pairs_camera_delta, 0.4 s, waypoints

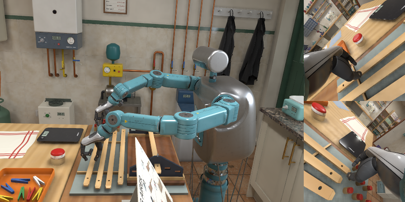R -284 131 1436, -5 96 29, -100 -3 -9, 14, tips 15 26 124, 15 68 125, 6 43 74. L -264 248 1089, -6 95 32, 100 4 9, 14, tips 15 -27 124, 16 -67 125, 7 -44 75. Base. Camera 1516, 6 -95 -31

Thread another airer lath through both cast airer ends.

R: position x=-7 y=+34 z=+10 rotation rx=+1.2 ry=-0.1 rz=+0.9 grip=-1 thumb thumb_x=+0 thumb_y=+0 thumb_z=+0 index index_x=+0 index_y=-1 index_z=+0 middle middle_x=+0 middle_y=+0 middle_z=+0 | L: position x=-1 y=+31 z=+9 grip=+1 thumb thumb_x=+0 thumb_y=+0 thumb_z=+0 index index_x=+0 index_y=+0 index_z=+0 middle middle_x=+0 middle_y=+0 middle_z=+0 | base forward=+0 left=+0 turn_left=+0.0
